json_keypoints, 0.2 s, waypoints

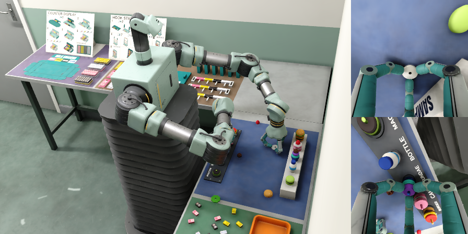R 341 47 43, 0 0 -100, -50 87 0, 21, tips 0 -20 132, 16 8 132, -16 8 132. L 555 145 2, 0 0 -100, 50 86 0, 28, tips 0 23 132, 18 -11 132, -18 -11 133. Base. Camera 732 -1162 1262, -36 69 -62, 92 37 -11
{"right": {"points": [340.6, 46.8, 162.8, 350.9, 29.4, 42.7, 330.4, 64.9, 42.8], "thumb": [0.0, -20.1, 132.2], "index": [15.9, 8.0, 132.1], "middle": [-15.6, 8.2, 132.4]}, "left": {"points": [555.3, 144.5, 122.0, 567.0, 165.4, 2.0, 543.0, 124.2, 2.0], "thumb": [0.0, 23.5, 132.5], "index": [18.3, -10.5, 132.5], "middle": [-18.1, -10.7, 132.7]}, "base": [0.0, 0.0, 0.000]}

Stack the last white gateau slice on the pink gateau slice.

{"right": {"points": [340.8, 46.9, 162.3, 347.4, 35.9, 42.2, 334.3, 58.7, 42.3], "thumb": [0.0, -13.1, 128.3], "index": [6.9, 2.0, 126.1], "middle": [-5.6, 2.2, 126.5]}, "left": {"points": [555.3, 144.6, 121.5, 563.2, 159.1, 1.6, 546.7, 130.8, 1.5], "thumb": [0.0, 18.5, 130.5], "index": [12.3, -6.5, 128.5], "middle": [-11.1, -6.7, 128.7]}, "base": [0.1, 0.1, 0.000]}
